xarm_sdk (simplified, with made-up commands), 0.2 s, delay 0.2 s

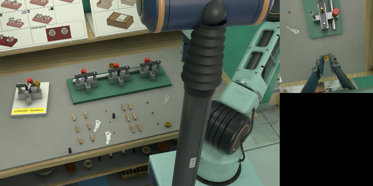R 564 -113 81, 0 1 -100, 99 17 0, 19. Camera -565 379 979, 72 -20 -66, -24 -97 2
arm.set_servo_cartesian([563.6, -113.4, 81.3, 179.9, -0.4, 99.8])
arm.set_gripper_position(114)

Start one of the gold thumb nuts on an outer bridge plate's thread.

arm.set_servo_cartesian([566.1, -59.1, 119.9, 180.0, -0.3, 133.9])
arm.set_gripper_position(0)
